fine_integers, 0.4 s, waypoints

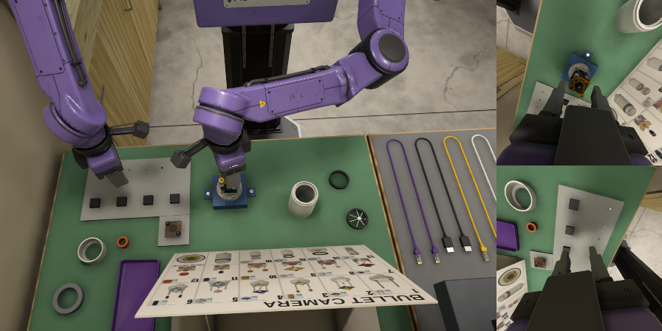R 471 -347 106, 0 0 -100, -92 -39 0, 38. L 490 -108 121, 0 0 -100, 96 29 0, 50. Base. Camera 833 -86 796, -46 3 -89, 6 100 0
47143,-34719,10568,26148,-17370,-33,3826,49015,-10805,12102,18697,25240,54,5036,0,0,0

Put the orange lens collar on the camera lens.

56999,-35112,5223,26952,-16120,24,3772,48148,-5005,14334,10199,29734,32,5036,-7,0,-3
